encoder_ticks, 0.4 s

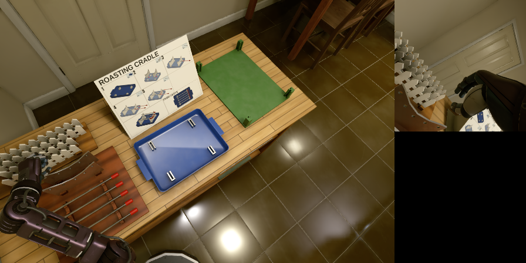R joints 27 12 1 92 -34 -73 24, 581 -360 1006, 13 -48 -86, 78 -49 39, 18, tips 13 24 104, 20 55 105, 5 55 105, -8 34 56, -18 33 50. Torso joints 772. Base. Camera 104 -372 1695, 12 -40 -91, -91 -41 6
2355,2183,2059,3090,1667,1216,2316,18,13,24,104,20,55,105,5,55,105,-8,34,56,-18,33,50,772,0,0,2048

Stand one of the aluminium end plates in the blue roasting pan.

2383,2144,1999,2917,1622,1186,2250,18,13,24,104,20,55,106,5,54,105,-9,34,56,-18,33,51,771,0,0,2048
